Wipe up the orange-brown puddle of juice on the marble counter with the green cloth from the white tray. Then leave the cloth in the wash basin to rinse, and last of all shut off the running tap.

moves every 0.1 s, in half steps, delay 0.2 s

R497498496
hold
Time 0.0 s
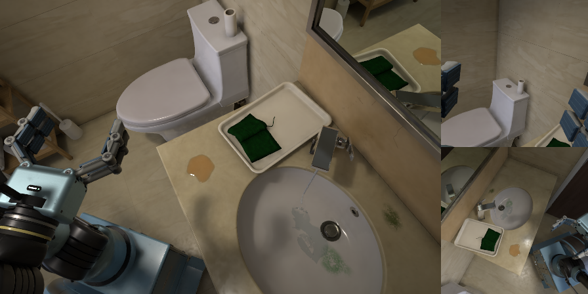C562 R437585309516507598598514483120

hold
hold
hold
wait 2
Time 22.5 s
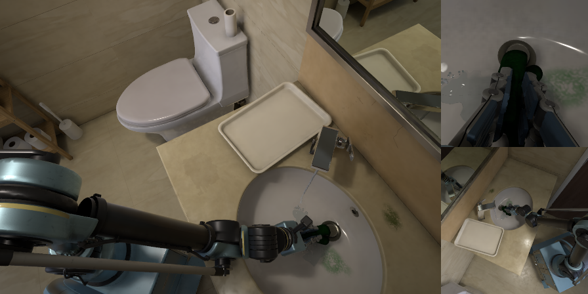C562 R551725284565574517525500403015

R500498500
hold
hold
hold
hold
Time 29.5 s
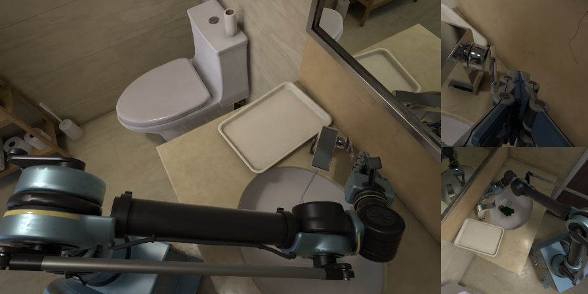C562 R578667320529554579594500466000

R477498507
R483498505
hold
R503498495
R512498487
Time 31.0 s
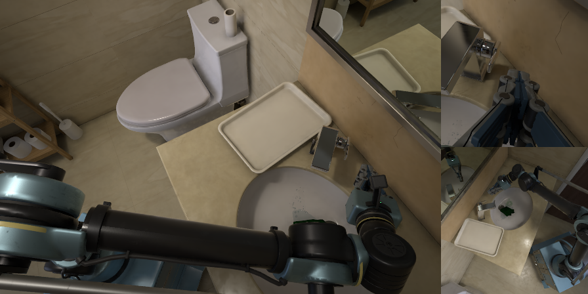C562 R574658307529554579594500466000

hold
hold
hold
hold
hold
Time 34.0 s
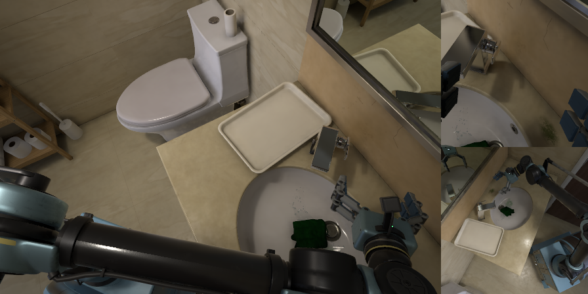C562 R570647294529554579594500466120

hold
hold
hold
hold
hold
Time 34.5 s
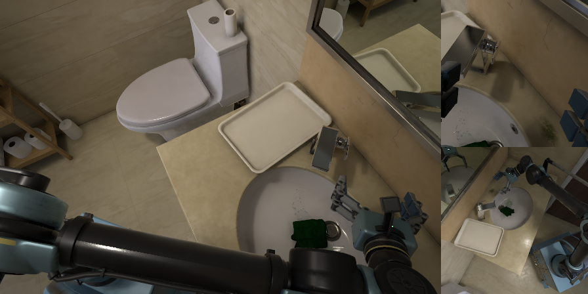C562 R570647294529554579594500466120

hold
hold
hold
hold
hold
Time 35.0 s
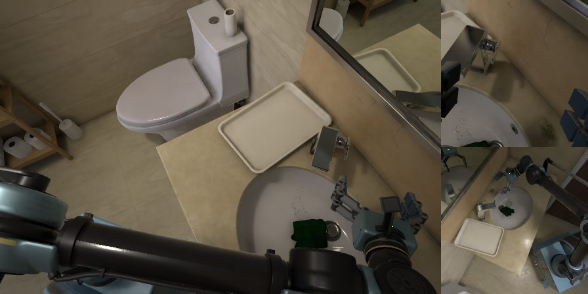C562 R570647294529554579594500466120

hold
hold
hold
hold
hold
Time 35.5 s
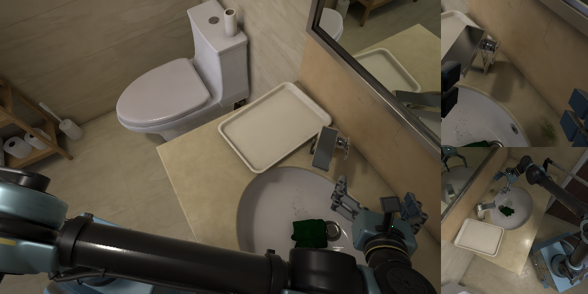C562 R570647294529554579594500466120

hold
hold
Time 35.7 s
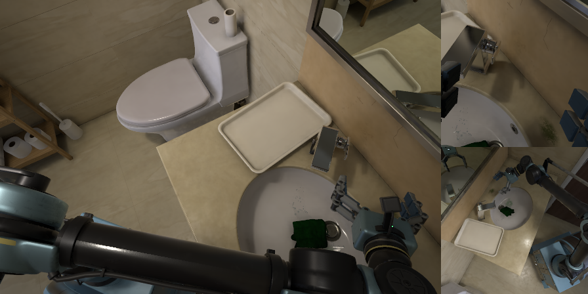C562 R570647294529554579594500466120

hold
hold
hold
hold
hold
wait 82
done
